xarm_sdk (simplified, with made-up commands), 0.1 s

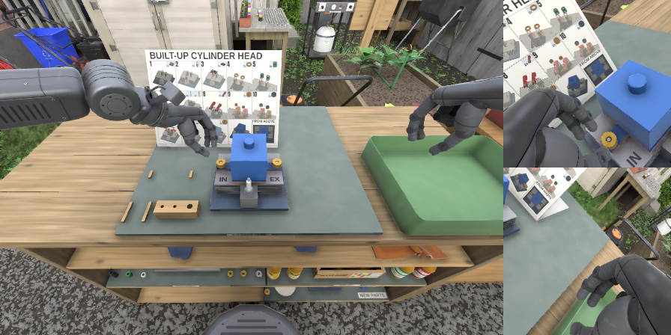R 368 -329 246, 0 -1 -100, 97 25 0, 26, tips 15 27 124, 24 67 125, 6 67 125, -10 40 66, -21 39 60. L 450 110 158, -11 -28 -95, -93 37 0, 23, tips 26 -30 123, 24 -68 125, 4 -67 122, -10 -41 59, -21 -40 53. Base. Head 0 45. Camera 71 -4 494, 68 0 -73, 0 -100 0
right.set_servo_cartesian([368.3, -329.3, 245.7, -179.9, 0.4, 104.7])
right.set_gripper_position(227)
right.move_thumb(14.9, 26.6, 124.2)
right.move_index(24.0, 67.2, 125.0)
right.move_middle(5.9, 67.2, 124.8)
right.move_ring(-9.7, 40.4, 66.0)
right.move_little(-21.0, 38.7, 59.6)
left.set_servo_cartesian([449.6, 109.5, 157.9, 179.9, -17.7, -111.6])
left.set_gripper_position(202)
left.move_thumb(26.0, -29.9, 123.3)
left.move_index(24.3, -68.4, 125.3)
left.move_middle(4.0, -67.0, 122.2)
left.move_ring(-9.7, -40.6, 58.6)
left.move_little(-21.4, -40.4, 53.2)
base.move(0.0, 0.0, 0.0)
head.move(0.0, 45.1)

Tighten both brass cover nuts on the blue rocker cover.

right.set_servo_cartesian([369.1, -327.9, 246.4, -179.9, 0.4, 104.7])
right.set_gripper_position(225)
right.move_thumb(14.9, 26.7, 124.5)
right.move_middle(5.9, 66.9, 124.9)
right.move_little(-20.7, 38.6, 59.7)
left.set_servo_cartesian([431.8, 159.5, 179.5, 179.7, -14.0, -110.5])
left.set_gripper_position(229)
left.move_thumb(17.0, -26.9, 124.3)
left.move_index(24.1, -68.0, 126.0)
left.move_middle(5.5, -68.1, 124.4)
left.move_ring(-9.8, -40.2, 62.3)
left.move_little(-20.4, -38.4, 56.2)
base.move(0.1, 0.0, 0.0)
